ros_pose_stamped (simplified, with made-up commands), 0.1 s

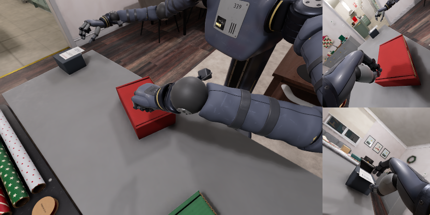R 588 -570 109, 73 25 -64, 60 20 77, 32, tips 15 24 125, 24 70 126, 6 70 126, -10 40 66, -21 40 60. L 536 111 138, 7 -23 -97, -28 93 -24, 0, tips 15 -43 123, 24 -49 125, 6 -49 124, -10 -40 64, -21 -39 57. Base. Camera 659 429 526, -30 -58 -75, -86 50 -5
right_pose: {position: {x: 0.5880, y: -0.5696, z: 0.1087}, orientation: {x: 0.529, y: 0.734, z: 0.348, w: 0.247}}
right_gripper: {position: 0.0316}
right_thumb: {thumb_x: 0.0149, thumb_y: 0.0237, thumb_z: 0.1247}
right_index: {index_x: 0.0237, index_y: 0.0703, index_z: 0.1255}
right_middle: {middle_x: 0.0063, middle_y: 0.0704, middle_z: 0.1256}
right_ring: {ring_x: -0.0100, ring_y: 0.0399, ring_z: 0.0659}
right_little: {little_x: -0.0214, little_y: 0.0395, little_z: 0.0596}
left_pose: {position: {x: 0.5364, y: 0.1109, z: 0.1382}, orientation: {x: -0.144, y: 0.982, z: -0.122, w: 0.017}}
left_gripper: {position: 0.0000}
left_thumb: {thumb_x: 0.0152, thumb_y: -0.0435, thumb_z: 0.1232}
left_index: {index_x: 0.0238, index_y: -0.0494, index_z: 0.1249}
left_middle: {middle_x: 0.0062, middle_y: -0.0491, middle_z: 0.1240}
left_ring: {ring_x: -0.0096, ring_y: -0.0403, ring_z: 0.0636}
left_little: {little_x: -0.0212, little_y: -0.0391, little_z: 0.0573}
base: {forward: 0.0000, left: 0.0000, turn_left: 0.000}

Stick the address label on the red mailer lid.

right_pose: {position: {x: 0.5971, y: -0.5661, z: 0.0824}, orientation: {x: 0.528, y: 0.735, z: 0.346, w: 0.248}}
right_gripper: {position: 0.0312}
right_thumb: {thumb_x: 0.0150, thumb_y: 0.0237, thumb_z: 0.1248}
right_index: {index_x: 0.0237, index_y: 0.0702, index_z: 0.1252}
right_middle: {middle_x: 0.0063, middle_y: 0.0698, middle_z: 0.1252}
right_ring: {ring_x: -0.0100, ring_y: 0.0399, ring_z: 0.0654}
right_little: {little_x: -0.0212, little_y: 0.0395, little_z: 0.0597}
left_pose: {position: {x: 0.5364, y: 0.1108, z: 0.1380}, orientation: {x: -0.144, y: 0.982, z: -0.121, w: 0.017}}
left_thumb: {thumb_x: 0.0166, thumb_y: -0.0549, thumb_z: 0.1188}
left_index: {index_x: 0.0217, index_y: -0.0435, index_z: 0.1229}
left_middle: {middle_x: 0.0054, middle_y: -0.0435, middle_z: 0.1215}
left_ring: {ring_x: -0.0096, ring_y: -0.0403, ring_z: 0.0607}
left_little: {little_x: -0.0202, little_y: -0.0401, little_z: 0.0549}
base: {forward: 0.0000, left: -0.0001, turn_left: 0.000}
